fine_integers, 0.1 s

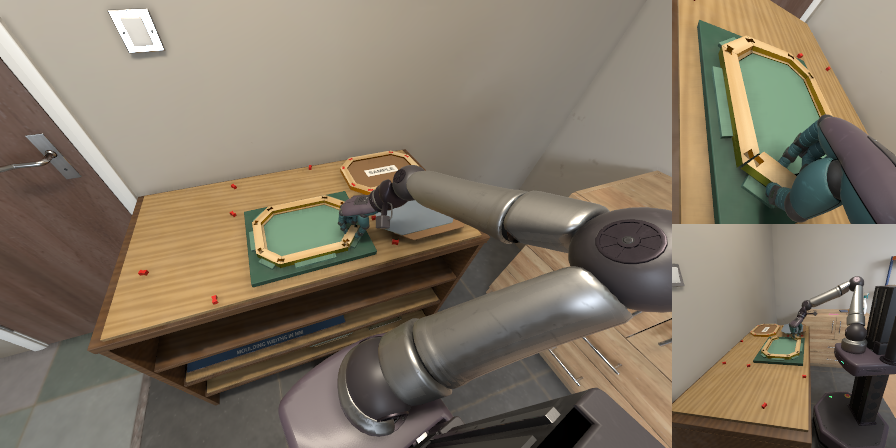R 401 -158 63, 5 2 -100, 79 62 5, 9, tips 17 30 124, 15 63 125, 6 45 63, -10 43 55, -22 41 51. Base. Camera 10 113 602, 59 -34 -73, -49 -87 0
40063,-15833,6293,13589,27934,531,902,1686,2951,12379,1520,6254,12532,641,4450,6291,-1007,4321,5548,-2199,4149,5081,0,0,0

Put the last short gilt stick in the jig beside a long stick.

40248,-15607,5814,13596,27936,519,0,1688,4851,11778,1870,4143,11743,636,4409,6322,-1020,4350,5526,-2165,4146,5082,8,19,0
